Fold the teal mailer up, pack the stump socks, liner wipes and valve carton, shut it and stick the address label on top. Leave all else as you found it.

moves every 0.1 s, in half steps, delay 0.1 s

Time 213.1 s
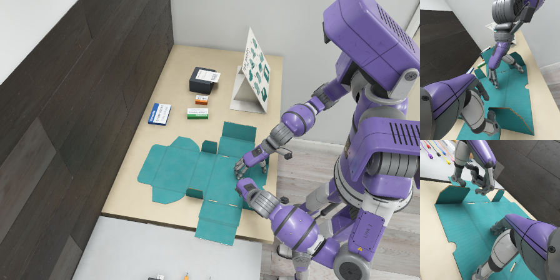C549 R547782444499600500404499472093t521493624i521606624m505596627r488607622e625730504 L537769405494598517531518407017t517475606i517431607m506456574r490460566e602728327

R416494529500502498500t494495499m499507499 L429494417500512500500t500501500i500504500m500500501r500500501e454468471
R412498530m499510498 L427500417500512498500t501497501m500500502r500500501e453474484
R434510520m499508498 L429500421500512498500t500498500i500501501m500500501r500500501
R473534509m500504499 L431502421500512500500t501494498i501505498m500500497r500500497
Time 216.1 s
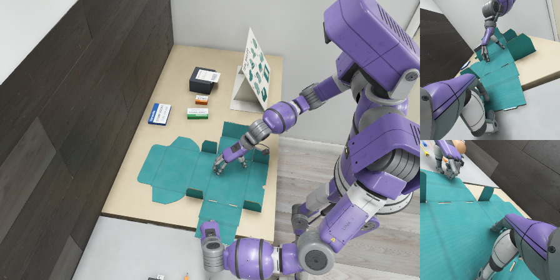C549 R528784450498600499404498473096t514486622i521606624m503612624r488607622e613729502 L508787375498598517510517402012t516473608i518435608m506457574r490460566e577722335

Rt502505502i499501500m501488503 L506464521t502497498
Rt503506502m502487503 L507460531t502496497
Rt503507502m502487503 L509460541
Rt504508503i500501500m503487503 L510468545t502495497
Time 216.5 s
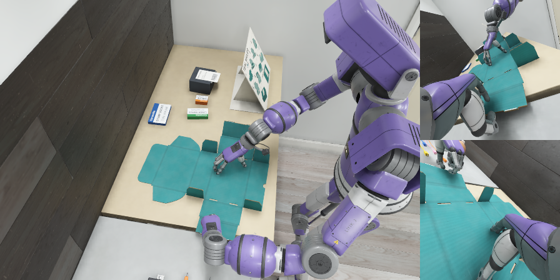C549 R528784450497600500404497473096t513485622i520605625m502609624r488607622e613729502 L509779379498599517510517402013t517474608i518435608m506457574r490460566e579721332

L511476549t502494497
Rm503488503 L514486558t502494497
Rt504508503m504487503 L515496562
Rt505508502 L513512553t500497501
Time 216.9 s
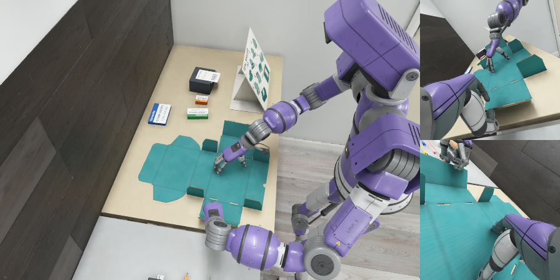C549 R528784451497600500404497473096t514486622i521606624m503608625r488607622e613729502 L511772388498598517510518402008t519469601i518435608m506457574r490460566e580722333

L508524537t499501505i500504499
Rt504508503m503486503 L503522520t498502507i500505500
Rt503505502m503486503 Lt499505504i501505500
Rt503504502m503486503 L500506500i500505500
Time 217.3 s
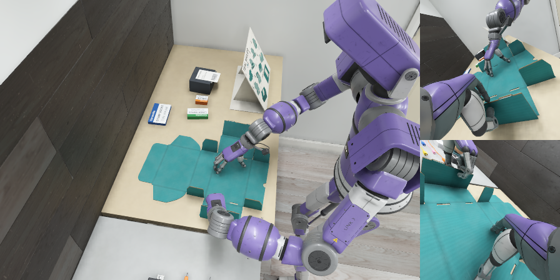C549 R528784451496600500404496473096t515487623i521606624m503608625r488607622e613729502 L513775395498598518510518402006t518468605i518439608m506457573r490460566e580724335

Rt503505502m503486503 Li501505500
Li501505500
Rm502489502 Li501505500
Rt503506502m502491502 Li500505500
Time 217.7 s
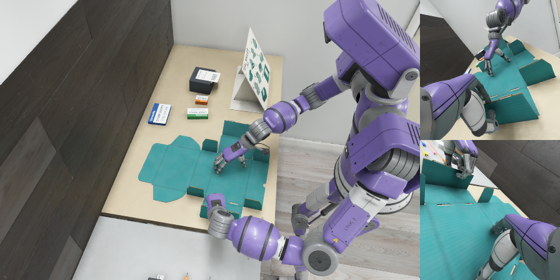C549 R528784450496600499404496473096t515487623i521606624m505603626r488607622e613729502 L513775395498598518510518402006t518472607i519445608m506457572r490460566e580724335

Rm501492502 Lt500496499i500502499m500500501r500500499
Rt503505501m501494502 Lt500492498i500504497m500500499r500500497
Lt501489496i502507495m500500497
Rm500495502 Lt501490496i502507496m500500497r500500497
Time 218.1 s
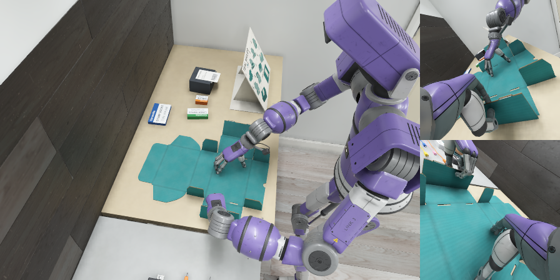C549 R528784450496600499404496473096t515488623i521606624m505602626r488607622e613729502 L513775395498598518510518402000t518467606i519449606m506457571r490460564e580724335

Rm500496502 Lt501491496i501508496m500500497r500500497
Rm500497502 Lm500500497r500500497
Rm500498502 L501496504m500500497r500500497
L499474506492500501500m500500497r500499497
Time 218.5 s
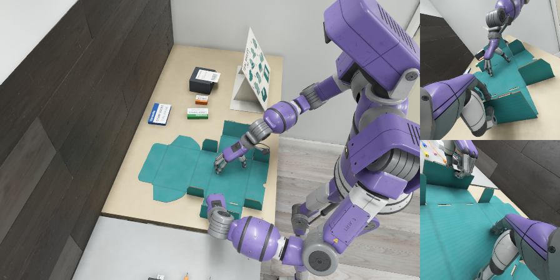C549 R529784450496600499404496473096t515488623i521606624m505603626r488607622e613729502 L513775395498598518510518402000t517465606i519449608m506457567r490460560e580724335

Rt502505502m500499501 L500450514484500503500i502509494m500500497
L504440532483500505500
Rm500500501 L509446549483500505500m500499498r500499498
Rt502505501m500501501 L513454563483498505500
